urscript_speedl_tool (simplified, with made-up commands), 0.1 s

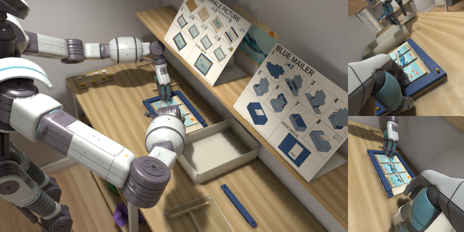R 61 1208 1168, -1 100 0, 42 1 91, 77, tips 22 9 153, 34 107 155, 9 106 155. L 3 1300 1565, 2 100 -2, -46 3 89, 30, tips 21 -33 153, 33 -83 155, 9 -83 154. Base. Camera 1342, 4 68 73, 100 -5 0

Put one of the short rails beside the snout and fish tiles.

right: speedl(in_tool([0.000, 0.000, 0.000, 0.00, 0.00, 0.00]), a=5)
right: rq_move(91)
right: set_thumb([0.000, 0.000, 0.000])
right: set_index([0.000, 0.000, 0.000])
right: set_middle([0.000, 0.000, 0.000])
left: speedl(in_tool([0.000, 0.000, 0.000, 0.00, 0.00, 0.00]), a=5)
left: rq_move(185)
left: set_thumb([0.000, 0.000, 0.000])
left: set_index([0.000, 0.000, 0.000])
left: set_middle([-0.002, 0.009, 0.010])
set_base([0.000, 0.000, 0.00])
